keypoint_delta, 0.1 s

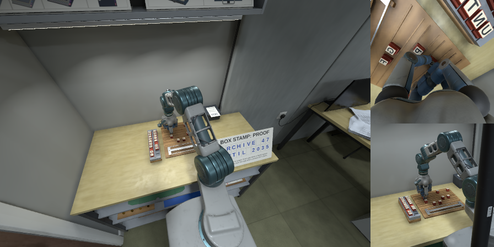R -106 718 641, 0 100 0, -22 0 98, 13, tips 0 -15 157, -23 0 97, 0 17 158, 15 0 128. Base. Camera 752, 0 71 70, 100 0 0

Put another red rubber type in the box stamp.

R500500500497500513503500487t500505497i499500502m500492496r503500497
